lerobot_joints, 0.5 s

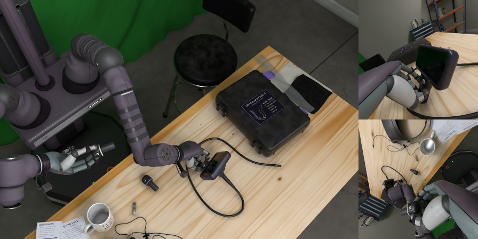R joints 54 58 99 82 145 -78 -48, 579 -94 370, 16 99 1, -3 1 -100, 24, tips 15 30 138, 24 72 140, 6 65 139, -9 36 57, -23 36 52. L joints -24 55 -16 78 -59 69 139, 744 213 57, 22 15 -96, 0 -99 -15, 3, tips 28 -37 137, 20 -77 145, 5 -33 133, -11 -37 133, -27 -45 121. Torso joints 520. Camera 1139 -265 1428, -37 35 -86, 68 73 1
{"right_j1.pos": 54.5, "right_j2.pos": 57.8, "right_j3.pos": 98.8, "right_j4.pos": 81.9, "right_j5.pos": 145.1, "right_j6.pos": -77.6, "right_j7.pos": -48.2, "right_grip.pos": 21, "right_thumb_x.pos": 14.8, "right_thumb_y.pos": 29.7, "right_thumb_z.pos": 138.3, "right_index_x.pos": 23.5, "right_index_y.pos": 72.0, "right_index_z.pos": 140.1, "right_middle_x.pos": 5.9, "right_middle_y.pos": 65.5, "right_middle_z.pos": 138.9, "right_ring_x.pos": -9.1, "right_ring_y.pos": 36.4, "right_ring_z.pos": 56.9, "right_little_x.pos": -23.4, "right_little_y.pos": 36.2, "right_little_z.pos": 52.0, "left_j1.pos": -24.2, "left_j2.pos": 54.9, "left_j3.pos": -15.8, "left_j4.pos": 78.4, "left_j5.pos": -59.4, "left_j6.pos": 69.5, "left_j7.pos": 139.5, "left_grip.pos": 3, "left_thumb_x.pos": 27.6, "left_thumb_y.pos": -36.6, "left_thumb_z.pos": 137.5, "left_index_x.pos": 20.3, "left_index_y.pos": -76.7, "left_index_z.pos": 144.7, "left_middle_x.pos": 4.8, "left_middle_y.pos": -33.4, "left_middle_z.pos": 133.5, "left_ring_x.pos": -10.6, "left_ring_y.pos": -37.4, "left_ring_z.pos": 132.6, "left_little_x.pos": -27.2, "left_little_y.pos": -45.2, "left_little_z.pos": 120.8, "t1.pos": 519.9}

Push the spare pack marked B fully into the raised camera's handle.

{"right_j1.pos": 54.5, "right_j2.pos": 57.8, "right_j3.pos": 98.8, "right_j4.pos": 81.9, "right_j5.pos": 145.1, "right_j6.pos": -77.6, "right_j7.pos": -48.2, "right_grip.pos": 8, "right_thumb_x.pos": 17.9, "right_thumb_y.pos": 59.4, "right_thumb_z.pos": 126.0, "right_index_x.pos": 20.4, "right_index_y.pos": 49.4, "right_index_z.pos": 132.4, "right_middle_x.pos": 6.7, "right_middle_y.pos": 56.0, "right_middle_z.pos": 134.9, "right_ring_x.pos": -9.2, "right_ring_y.pos": 36.4, "right_ring_z.pos": 56.9, "right_little_x.pos": -23.4, "right_little_y.pos": 36.2, "right_little_z.pos": 52.1, "left_j1.pos": -24.3, "left_j2.pos": 54.6, "left_j3.pos": -15.9, "left_j4.pos": 78.7, "left_j5.pos": -59.3, "left_j6.pos": 69.5, "left_j7.pos": 139.4, "left_grip.pos": 25, "left_thumb_x.pos": 22.1, "left_thumb_y.pos": -18.2, "left_thumb_z.pos": 138.8, "left_index_x.pos": 19.8, "left_index_y.pos": -86.6, "left_index_z.pos": 141.9, "left_middle_x.pos": 3.8, "left_middle_y.pos": -55.5, "left_middle_z.pos": 136.4, "left_ring_x.pos": -11.6, "left_ring_y.pos": -58.5, "left_ring_z.pos": 134.5, "left_little_x.pos": -27.2, "left_little_y.pos": -65.3, "left_little_z.pos": 120.7, "t1.pos": 519.8}
